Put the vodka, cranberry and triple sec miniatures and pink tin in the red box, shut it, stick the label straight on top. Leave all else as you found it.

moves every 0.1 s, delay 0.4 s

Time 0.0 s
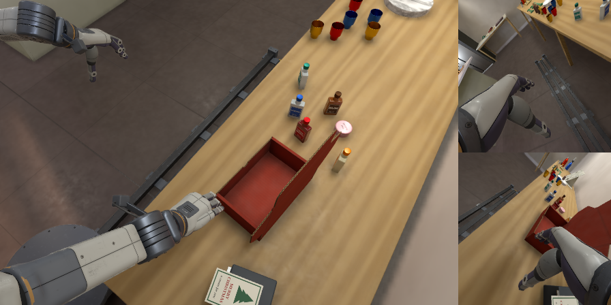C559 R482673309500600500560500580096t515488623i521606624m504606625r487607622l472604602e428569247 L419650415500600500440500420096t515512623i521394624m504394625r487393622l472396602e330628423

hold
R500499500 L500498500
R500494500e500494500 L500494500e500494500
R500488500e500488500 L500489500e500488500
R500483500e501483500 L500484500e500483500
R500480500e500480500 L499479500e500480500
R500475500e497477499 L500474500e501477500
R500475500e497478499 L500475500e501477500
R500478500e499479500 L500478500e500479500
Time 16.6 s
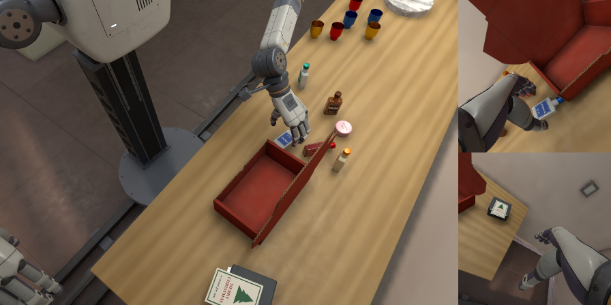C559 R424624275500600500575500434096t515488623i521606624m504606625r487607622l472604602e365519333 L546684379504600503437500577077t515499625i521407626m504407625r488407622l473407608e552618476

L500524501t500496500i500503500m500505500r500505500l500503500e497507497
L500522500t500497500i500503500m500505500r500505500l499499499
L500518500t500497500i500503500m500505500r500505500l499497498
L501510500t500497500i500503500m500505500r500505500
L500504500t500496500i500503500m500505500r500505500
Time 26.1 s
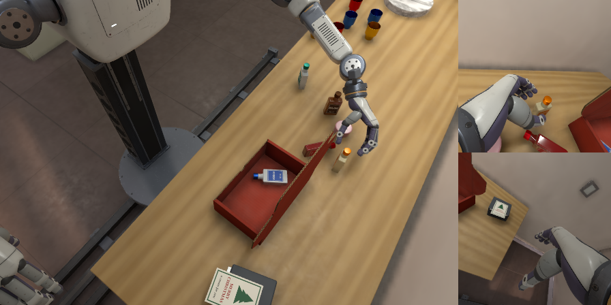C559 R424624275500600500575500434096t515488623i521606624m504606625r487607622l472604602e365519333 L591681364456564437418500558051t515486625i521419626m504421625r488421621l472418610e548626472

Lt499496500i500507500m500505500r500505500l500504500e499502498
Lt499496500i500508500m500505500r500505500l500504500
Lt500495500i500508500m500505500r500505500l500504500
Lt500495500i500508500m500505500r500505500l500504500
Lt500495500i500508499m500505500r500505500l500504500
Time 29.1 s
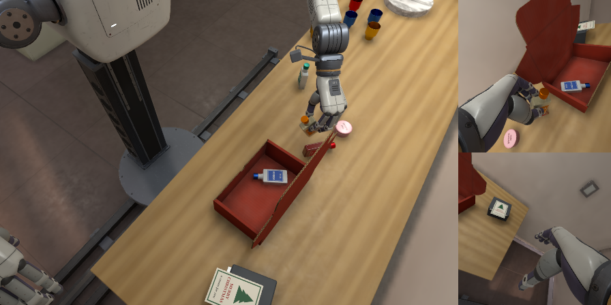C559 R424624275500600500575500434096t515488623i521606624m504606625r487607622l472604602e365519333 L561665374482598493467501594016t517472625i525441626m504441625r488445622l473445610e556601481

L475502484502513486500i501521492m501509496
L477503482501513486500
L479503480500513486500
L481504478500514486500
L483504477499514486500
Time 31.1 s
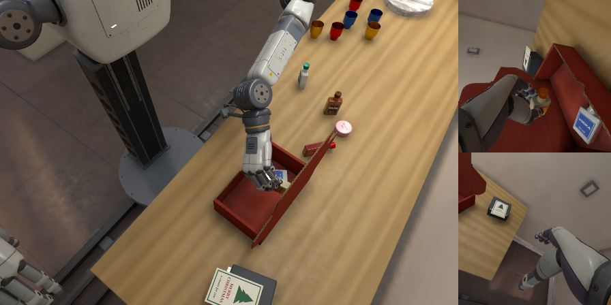C559 R424624275500600500575500434096t515488623i521606624m504606625r487607622l472604602e365519333 L530671334554579471547500588016t516471625i521440626m504440626r488444622l473445610e553610439

L499512499497500494500t497469487r501506497
L499524499497500494500e491519499
L499532499
L500536500
L500532501
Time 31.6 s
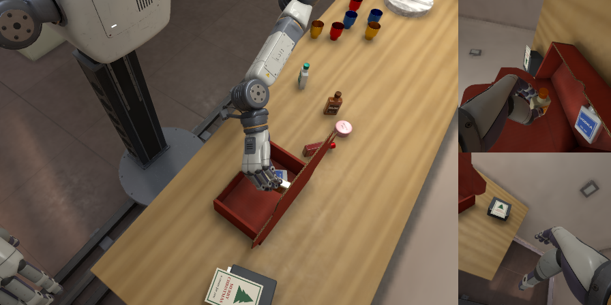C559 R424624275500600500575500434096t515488623i521606624m504606625r487607622l472604602e365519333 L530672334558575469547500588016t516471625i521440626m504440626r488444622l473445610e552612439

L500525501
L500518500
L500512500
L499506500
L500502500
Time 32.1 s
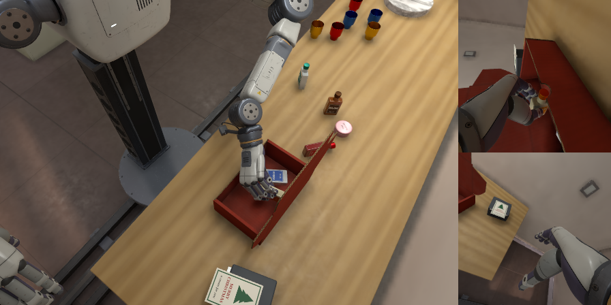C559 R424624275500600500575500434096t515488623i521606624m504606625r487607622l472604602e365519333 L530688333561572467547500588016t515472625i521441626m504440626r488444622l473445610e547623439

hold
hold
L500500500t499475492i499515494m500507497r501505498
L500501500t499491498i499505498m500502499r500502499
Lt500501500i500499500m500499500r500499500l500499500
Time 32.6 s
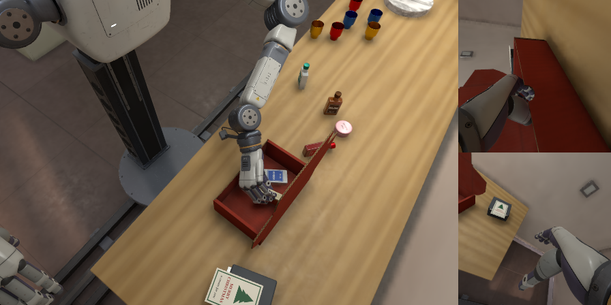C559 R424624275500600500575500434096t515488623i521606624m504606625r487607622l472604602e365519333 L530693333561572467547500588016t514472625i521441626m504440626r488444622l473445610e545627440

L500499500t500503500i500497500m500497500r500497500l500496500
L500498500t500504500i500495500m500495500r500494500l500494500
L500497500t500514499i500482499m500485499r499478500l500478500
L500490500500499501500t500517499i500477499m500479499r500475500l499477501
L501481502501498502500t500512499i500483499l500483500e509486499
L503472505503495506500t500505500l500489499e513477500
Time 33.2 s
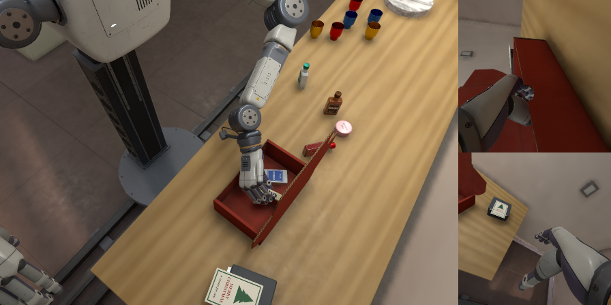C559 R424624275500600500575500434096t515488623i521606624m504606625r487607622l472604602e365519333 L530693333561572467547500588021t515475625i522439626m504438626r488442622l473443610e545627440

L505468510505493510500m500498500e515473503
L508469516505491512500t500499500e515473510
L510475522505490514500
L514480527505490515500
L516486529505490515500
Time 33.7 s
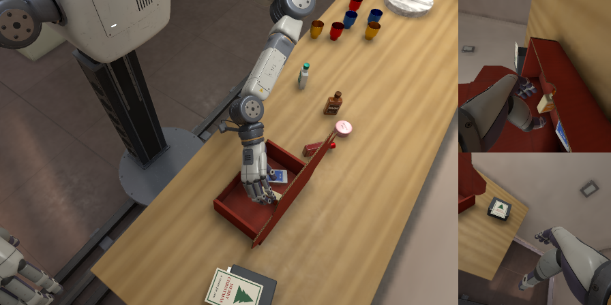C559 R424624275500600500575500434096t515488623i521606624m504606625r487607622l472604602e365519333 L530684335558576472542500591059t515491624i522417625m504416625r488416622l472416610e548621440

L517492530504490514500
L518496530503490514500
L520500530503490515500
L521502530503490515500
L523505529502490515500
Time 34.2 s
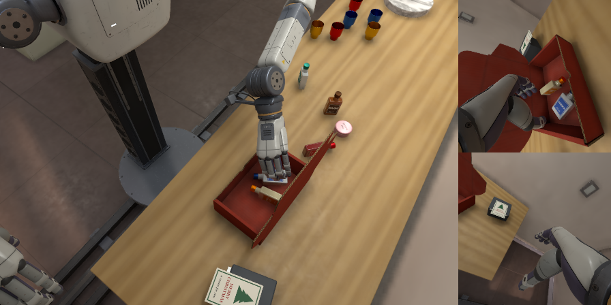C559 R424624275500600500575500434096t515488623i521606624m504606625r487607622l472604602e365519333 L537673349540591489525500597058t515490624i522416625m504417625r488416622l472414610e555609450

L525506527501490515500e501490527
L527508525500490515500e500491524
L528508523500490515500e499493521
L529510521500490515500
L532510516499490515500
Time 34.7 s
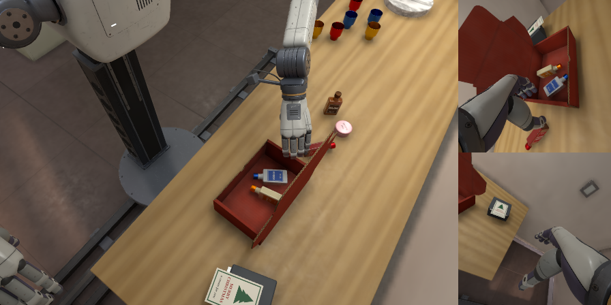C559 R424624275500600500575500434096t515488623i521606624m504606625r487607622l472604602e365519333 L547674365514599499507500600058t515490624i522416625m504417625r488416622l472414610e558604466

L536509509498490515500
L537508502498490514500
L530505493498493509500
L522503489499497504500
L511501492500499502500
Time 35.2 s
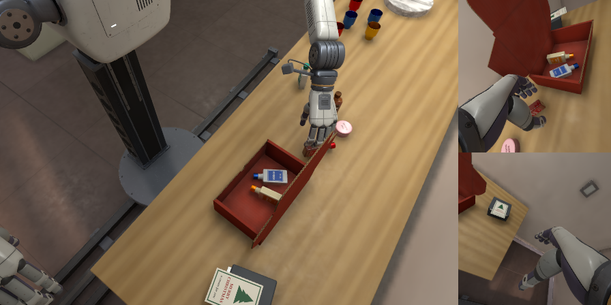C559 R424624275500600500575500434096t515488623i521606624m504606625r487607622l472604602e365519333 L563679376486599499488500599058t515490624i522416625m504417625r488416622l472414610e557602476

hold
hold
hold
L499509500500500499500t500494500i499506500m500505500r500505500l500504500
L498518499
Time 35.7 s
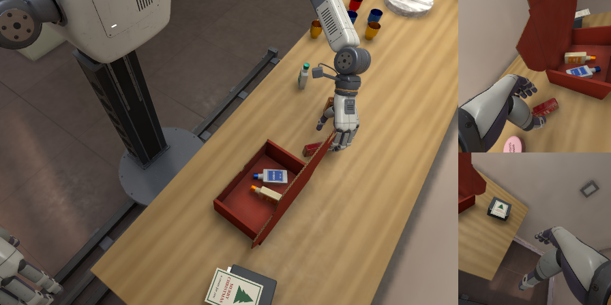C559 R424624274500600500575500434096t515488623i521606624m504606625r487607622l472604602e365519333 L574681372474596495479500598058t515490624i522416625m504417625r488416622l472414610e557607471

L496523499m500505500r500505500
L497523499t500496500i500505500m500505500r500505500l500503500
L497522500t500496500i500505500m500505500r500505500l500503500e497509494
L497518500m500505500r500505500l500504500e498507495
L498511500t500497500i500504500m500505500r500505500l500503500e498504498
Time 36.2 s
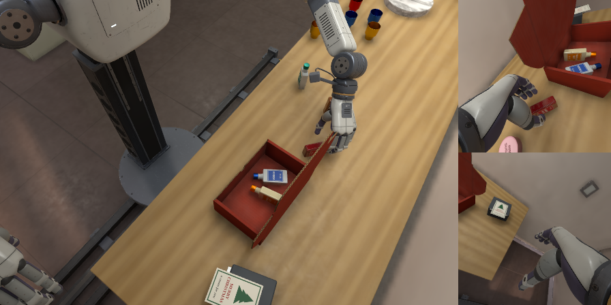C559 R424624275500600500575500434096t515488623i521606624m504606625r487607622l472604602e365519333 L574686372475597495480500598048t515485624i521421625m504421625r488420622l472418610e556609470

Lt500497500i500504500m500504500r500505500l500504500
Lt500497500i500504500m500504500r500505500
Lt500496500i500504500m500504500r500505500l500504500
Li500504500m500504500r500505500l500504500
Lt500496500i500504500m500504500r500505500l500504500
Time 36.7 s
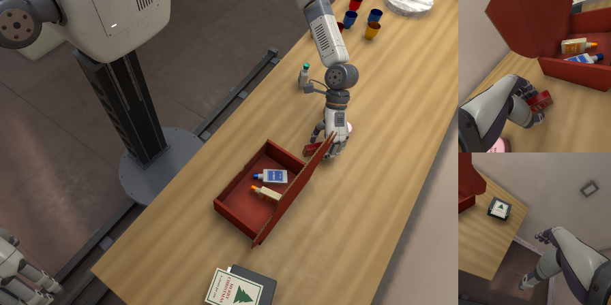C559 R424624275500600500575500434096t515488623i521606624m504606625r487607622l472604602e365519333 L572695372475597495480500598037t515480624i521428625m504429625r488428622l472423610e554614467

Lt500496500i500504500m500504500r500505500l500505500
Lt500496500i500504500m500505500r500505500l500505500
Lt500496500i500504500m500505500r500505500l500506500
Lt500496500i500504500m500505500r500505500l500506500
Lt500501500i500504500m500501500r500506500l501506500
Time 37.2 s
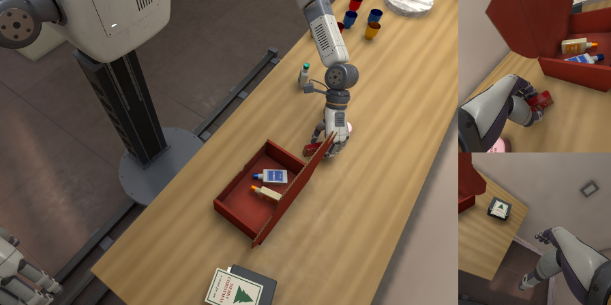C559 R424624275500600500575500434096t515488623i521606624m504606625r487607622l472604602e365519333 L572695372475597495479500598026t515475624i521434625m504435625r488435622l472429610e554614467

Lt501489497i500504499m500502499r500502500l501506500
Lt502477492i500509496m500504497r500503499
L500499500t503467487i500514494m500507496r500500499
L496492502t502470489r500503499
L491483504i499517494m501509497r501506498
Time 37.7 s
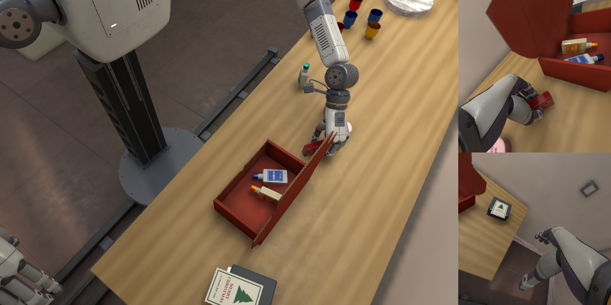C559 R424624275500600500575500434096t515488623i521606624m504606625r487607622l472604602e365519333 L572695372475597495479500598020t515474625i521439626m504440625r488442622l472438610e554614467

L482473504t501472489r501506498
L473466503
L466463497500503500500
L462466490500507500500e505481502
L460471481500509500500e505487490
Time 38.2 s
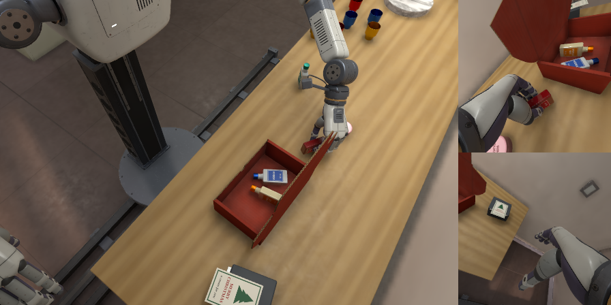C559 R424624275500600500575500434096t515488623i521606624m504606625r487607622l472604602e365519333 L570690373475597495479500598016t517470624i521438625m504440625r487442622l473441610e555611470

L460477474500509501500e505491479
L462483469500509501500e504497471
L463487464500509500500e502502465
L465492460500507500500e500504459
L467496458500505501500e498502456
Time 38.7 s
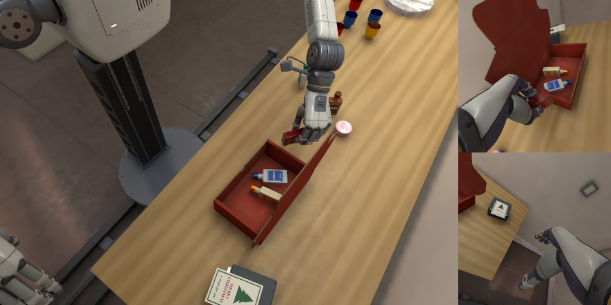C559 R424624275500600500575500434096t515488623i521606624m504606625r487607622l472604602e365519333 L550673368475597497489500599016t517470624i520438625m504440625r488442622l473441610e558601473

L469501458
L471503456t499472489
L474505456
L476506457
L481507465e487504464
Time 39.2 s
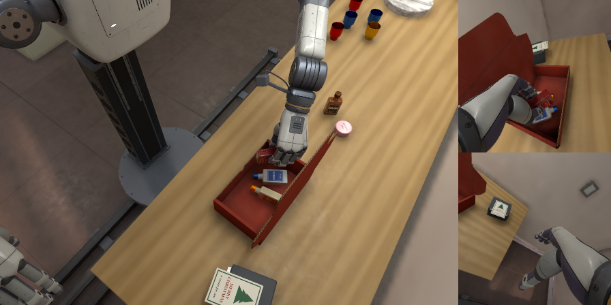C559 R424624275500600500575500434096t515488623i521606624m504606625r487607622l472604602e366519333 L531668349474597501502500600016t517470624i520438625m504440625r488442622l473441610e558601454

L487507475
L495503488
hold
hold
hold
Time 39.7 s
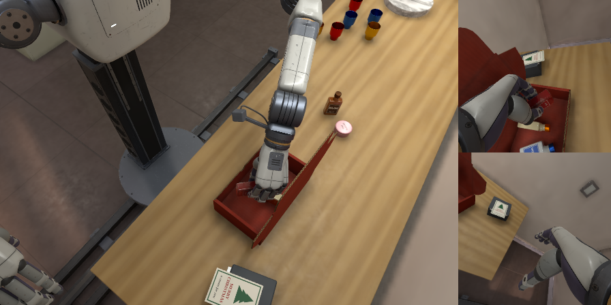C559 R424624274500600500575500434096t515488623i521606624m504606625r487607622l472604602e366519333 L518671327474597501502500600016t516470624i520438625m504440625r488442622l473441610e551605430

L500500500500503499500
L500502499500506499500
L500513499500507500500
L500525500500506500500
L500534500t498472489
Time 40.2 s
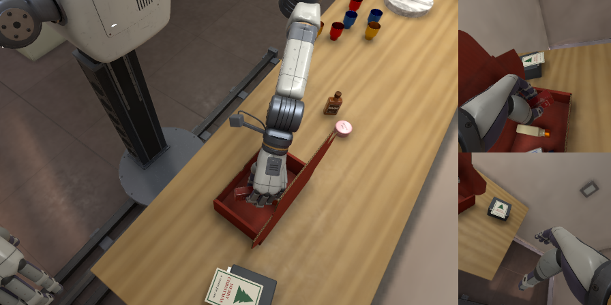C559 R424624275500600500575500434096t515488623i521606624m504606625r487607622l472604602e365519333 L517672326474597500502500600016t516470624i520438625m504440625r488442622l473441610e550605427

L500536500
L500532501e492515497
L500525500
L500518500
L500513500
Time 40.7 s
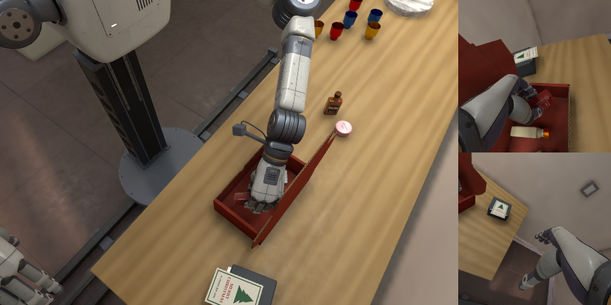C559 R424624275500600500575500434096t515488623i521606624m504606625r487607622l472604602e365519333 L517683325475597503511500599016t516470624i520438625m504440625r488442622l473441610e547612426

L500506500
hold
hold
L500502500t498479493i500513496m500506498
Lt499493498i500504499m500502499r500501499
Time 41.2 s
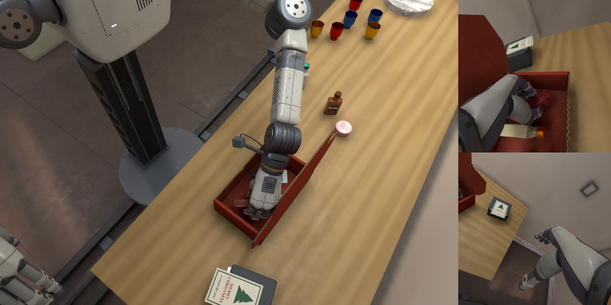C559 R424624275500600500575500434096t515488623i521606624m504606625r487607622l472604602e365519333 L517694326475597503511500599016t516470624i520438625m504440625r488442622l473441610e543619424

Lt500501500i500499500m500499500r500499500l500499500
L500501500t500502500i500496500m500496500r500496500l500496500
Lt500504500i500495500m500495500r500495500l500494500
L500498500t499515500i500482500m500482500r500480500l500481500
L501490503t499526500i500474500m500473500r500473500l499472499
L503481507500498500500t499529500i500472500m500469500r500467499l500469496
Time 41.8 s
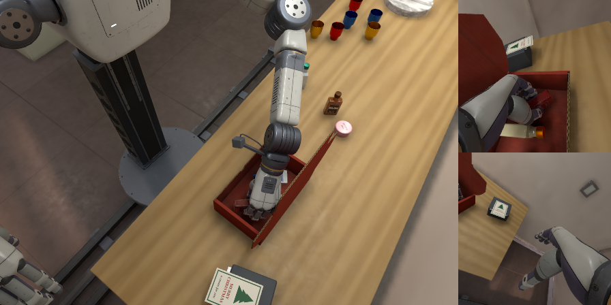C559 R424624275500600500575500434096t515488623i521606624m504606625r487607622l472604602e365519333 L517694326475597502511500599018t516472624i521437625m504439625r488442622l473441610e543619424

L509475517500493498500i500481500m500479500r500478499l500479495
L515473528500489497500r500488499
L520475537500485496500r500496500
L524480543501483495500
L528484544501482495500
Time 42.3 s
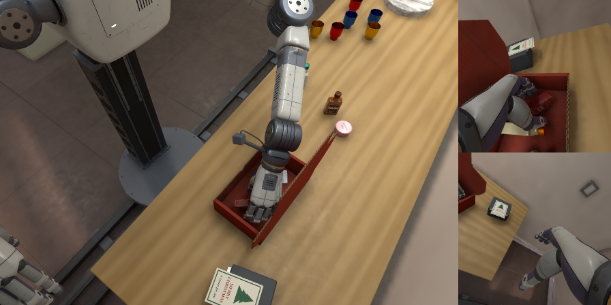C559 R424624275500600500575500434096t515488623i521606624m504606625r487607622l472604602e365519333 L518690327475597502510500599071t515496625i521410626m504411626r487413622l472411609e545617426

L531488543501482495500e509493547
L533492541502482495500e505494541
L535495541502482495500e502496540
L536497539502482496500e500496537
L539498537503482496500e499495532
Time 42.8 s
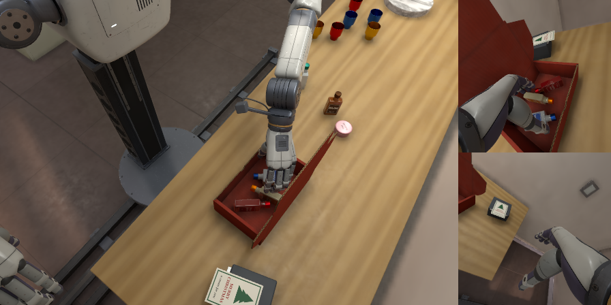C559 R424624275500600500575500434096t515488623i521606624m504606625r487607622l472604602e365519333 L530678346484599497483500598090t515506624i521401626m504401625r487400622l472401605e556608448

L540501535504482496500e499494527
L541503534504483496500
L544504531503486496500
L545505529502490497500
L547507527501494498500
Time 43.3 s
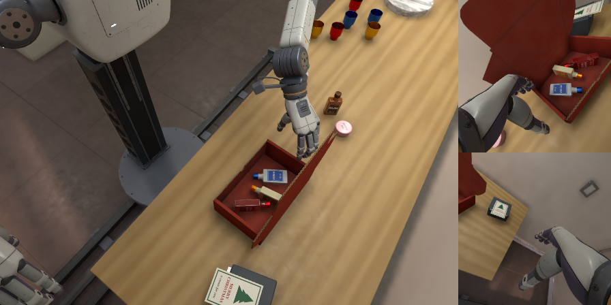C559 R424624275500600500575500434096t515488623i521606624m504606625r487607622l472604602e365519333 L550675367494600496451500587090t515506624i521401626m504401625r487400622l472401605e557605470

L548508524e499491512
L549510521e500492506
L547510517
L538511512
L528509506500500500500
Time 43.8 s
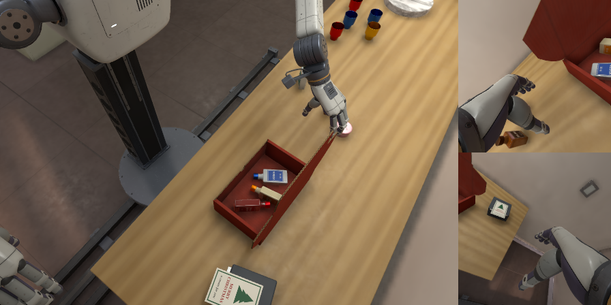C559 R424624275500600500575500434096t515488623i521606624m504606625r487607622l472604602e365519333 L574678384500600500432500574090t515506624i521401626m504401625r487400622l472401605e556603481

L515505503
hold
hold
hold
L500508500t500495500i500504500m500505500r500505500l500504502
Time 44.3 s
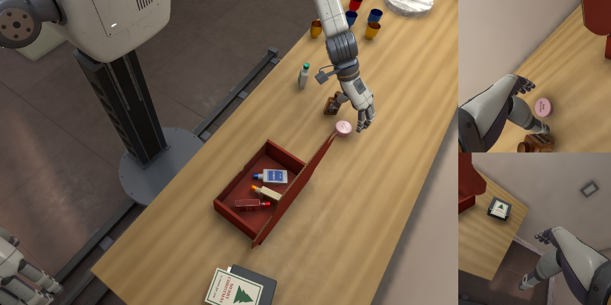C559 R424624275500600500575500434096t515488623i521606624m504606625r487607622l472604602e365519333 L596683391500600500432500573090t515506624i521401626m504401625r487400622l472401605e556601481

L500517500
L500523500t500496500r500505500l500504502
L501524500t500496500i500503500m500505500r500505500l500504502
L500522500t500496500i500503500m500505500r500505500l500504502
L500518500t500496500i500503500m500505500r500505500l500504501
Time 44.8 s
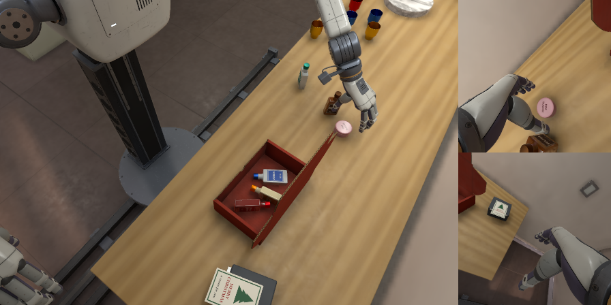C559 R424624275500600500575500434096t515488623i521606624m504606625r487607622l472604602e365519333 L597685392500600500432500573088t515505625i521402626m504402625r487401622l472402606e556601481

L500509500t500496500i500503500m500505500r500505500l500504501
L500503500t500496500i500503500m500505500r500505500l500504500
Lt500496500i501503500m500505500r500505500l500502499
Lt500496500i501503500m500505500r500505500
Lt500496500i500503500m500505500r500505500
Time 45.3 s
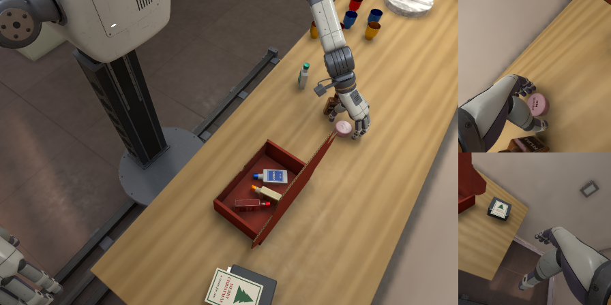C559 R424624275500600500575500434096t515488623i521606624m504606625r487607622l472604602e365519333 L598696392500600500432500573074t515498625i521408626m504410625r487410622l472410609e555607477

Lt500496500i500503500m500505500r500505500l499503500
Lt500496500i500503500m500505500r500505500l500506500
Lt500496500i500503500m500505500r500505500
Lt500496500i500504500m500505500r500505500l500504500
Lt500496500m500505500r500505500l500505500
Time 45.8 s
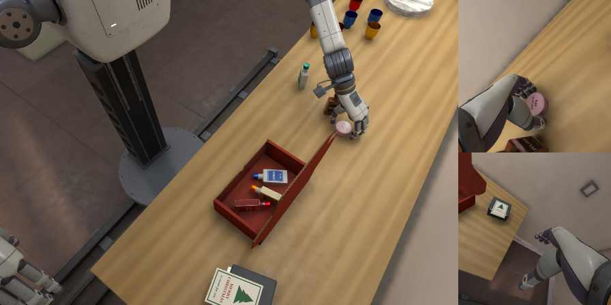C559 R424624275500600500575500434096t515488623i521606624m504606625r487607622l472604602e365519333 L598697392500600500432500573062t515492625i521412626m504418626r488418622l473415609e555608477

Lt500501500i500504500m500500499r500505500l500505500
L499499499t500501500i500504500r500505500l500505500
L494493498i500505500r500505500l500505500
L486485495i500505500r500505500l500505500
L474478490i500506500r500505500l500505500e501492507
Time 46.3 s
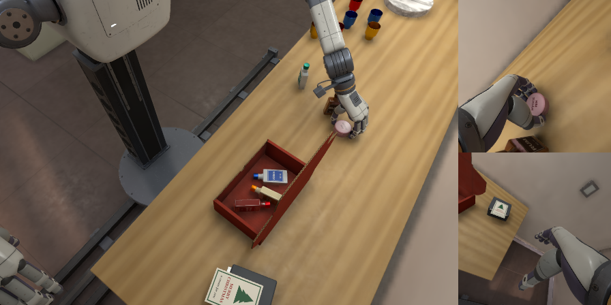C559 R424624275500600500575500434096t515488623i521606624m504606625r487607622l472604602e365519333 L598697392500600500432500573052t515488625i521417626m504424626r488425622l473423609e555608477

L464475486i500506500m500500501r500505500l500505500e501493505
L457475481t500491499i500504499m500501500r500495500l500496500e501496501
L455477478t501478497i500508498m500504499e502498495
L454480476501501500500t503467493i499514496m500507498
L455482474501502500500t503468493i499517496m500508498
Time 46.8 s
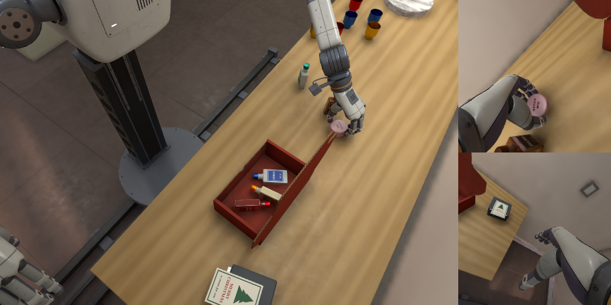C559 R424624275500600500575500434096t515488623i521606624m504606625r487607622l472604602e365519333 L591691389500600500432500573051t515489625i521424626m504423625r488433622l472431609e555606479

L454483471500505500500t503468492i499521495m500511497r500502500l500501500
L456485469500507500500l500502500
L457487466500508501500e503502468
L459490463500508501500m501511498e502502463
L463494461500508500500e499505459
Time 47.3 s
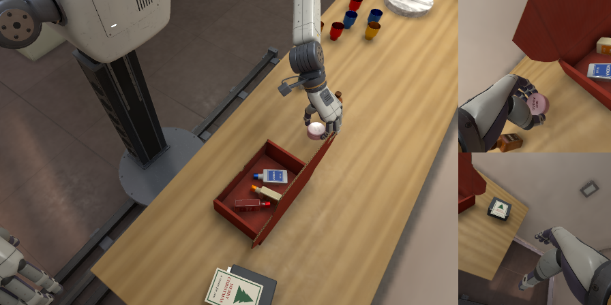C559 R424624275500600500575500434096t515488623i521606624m504606625r487607622l472604602e365519333 L567680378501600500433500574046t515484624i521423625m504423625r488429622l472427609e556606476

L466497459500507500500e496507457
L475500465500505500500e495506463
L484503473500503500500
L493503486
hold
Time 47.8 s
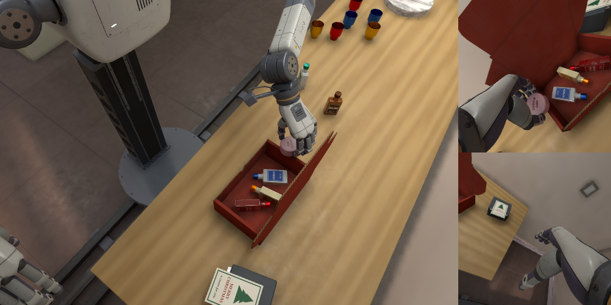C559 R424624275500600500575500434096t515488623i521606624m504606625r487607622l472604602e365519333 L544673360500600500444500583046t515484624i521424625m504423625r488431622l472429609e557608458

hold
hold
L502511500
L503523500
L503531500
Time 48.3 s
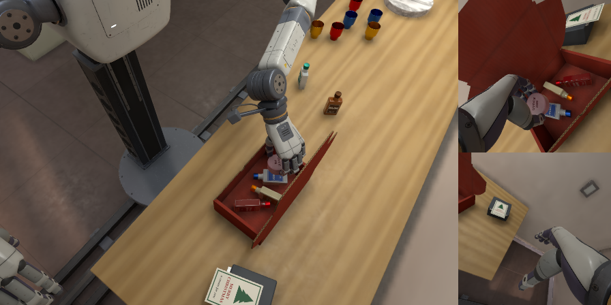C559 R424624275500600500575500434096t515488623i521606624m504606625r487607622l472604602e365519333 L536674348500600500448500585046t515484624i521424625m504423625r488431622l472429609e554610446

L502532500499501501500
L501527500e495510499
L500518501
L500508500
hold
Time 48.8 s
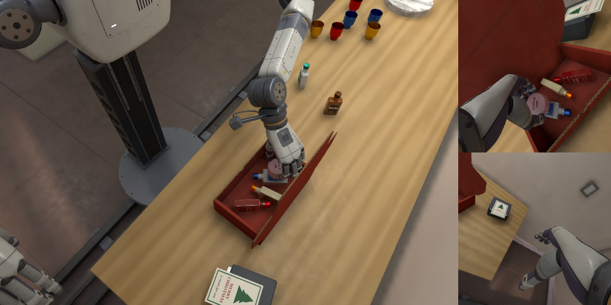C559 R424624275500600500575500434096t515488623i521606624m504606625r487607622l472604602e365519333 L538682348500600500448500585046t515484624i521424625m504423625r488431622l472429609e553615446

hold
hold
hold
R502501500500499499500
R506503500500498498500
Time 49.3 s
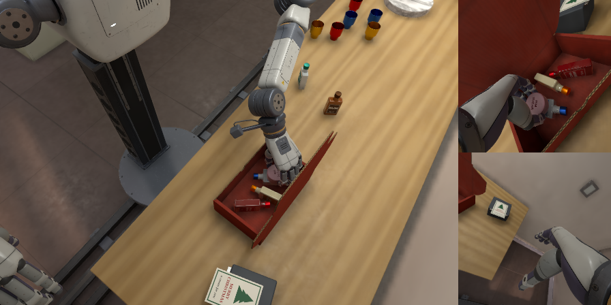C559 R424624275500600500575500434096t515488623i521606624m504606625r487607622l472604602e365519333 L538690348499600499449500586045t515484624i521424625m504423625r488431622l472429609e551618446

R510505500499497497500
R514507501499497495500
R517509502499496494500
R520510502498495493500
R523510502498495491500
R526511503498495490500
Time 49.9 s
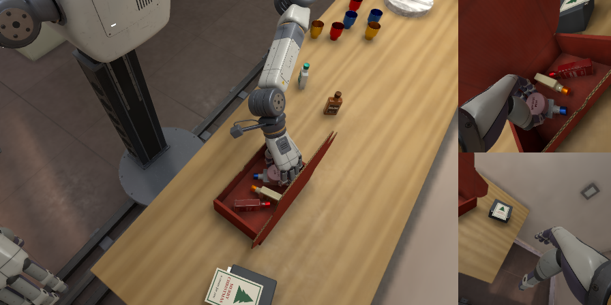C559 R426625275503600499577497436096t515488623i521606624m504606625r487607622l472604602e364521331 L538690348499600499449500586045t515484624i522424625m504423625r488431622l472429609e551618446

R528511503497495490500e487534481
R528512504496496489500e485540481
R529511504496497489500e484544482
R529511504496498490500e486548483
R529512505497499491500e488552484
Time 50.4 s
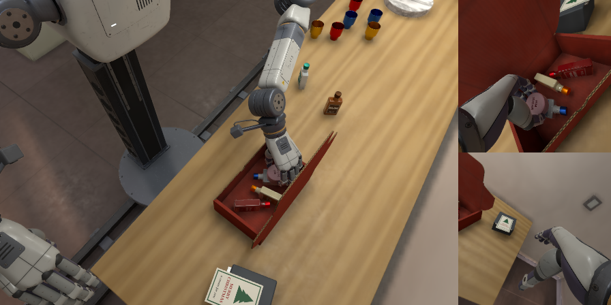C559 R438630276517598497581484443096t515488623i521606624m504606625r487607622l472604602e358533323 L538690348499600499449500586045t515484624i522424625m504423625r488431622l472429609e551618446

R527512506497500491500e490555487
R527512507497500492500e493558489
R525511508498501494500e494559493
R524513509499501495500 Lm501512497
R523514512500501496500
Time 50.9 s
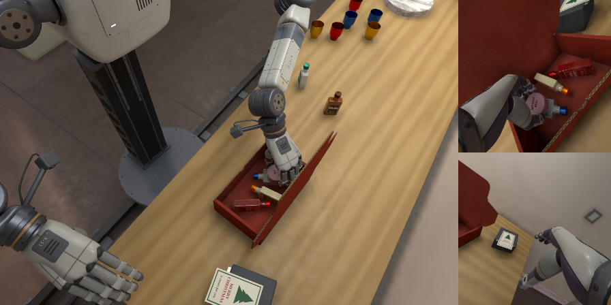C559 R454636278535593492579466449096t515488623i521606624m504606625r487607622l472604602e351557314 L538690348499600499449500586045t515484624i521424625m504423625r488431622l472429609e551618446

R521514513501500498500e504560503
R521512515502499499500e507559506
R519513517503498500500e510556509
R518512519503497500500e512553512
R517511521503496500500e513550514
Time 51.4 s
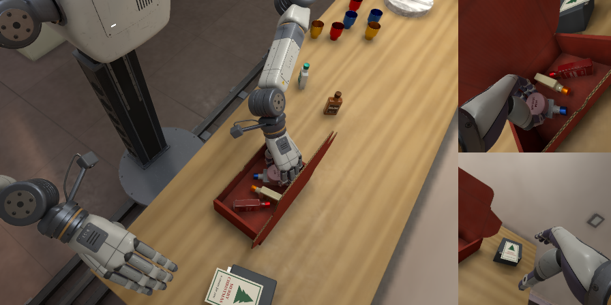C559 R468643283545588489573456448096t515488623i521606624m504606625r487607622l472604602e349588310 L538690348499600499449500586045t515484624i522424625m504423625r488431622l472429609e551618446

R516509522503495500500e516545515
R515508523504494500500e516542517
R514506522503493500500e516537518
R513504521503493499500e515533517
R512502520503494499500e515528516
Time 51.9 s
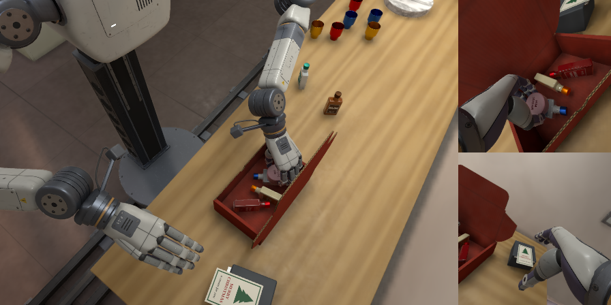C559 R478649292546588496575458449096t515488623i521606624m504606625r487607622l472604602e355618315 L538690348499600499449500586045t515484624i522424625m504423625r488431622l472429609e551618446

R510501518502494499500e513524515
R508501516502494498500e511519513
R506501513502495498500e509515511
R505500509501496499500e508512509
R504499506e506507506
